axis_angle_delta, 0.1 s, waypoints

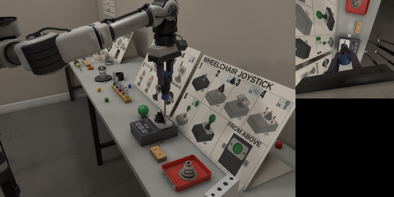R 656 -367 232, 0 0 -100, -98 -19 0, 31. Base. Camera 172 -988 541, 50 75 -43, 82 -57 -4

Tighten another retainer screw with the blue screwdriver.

position: -0.1 0.0 -0.2; rotation: 0.00 0.00 -1.00 36.9; gripper: 2.2
base: 0.0 0.0 0.0
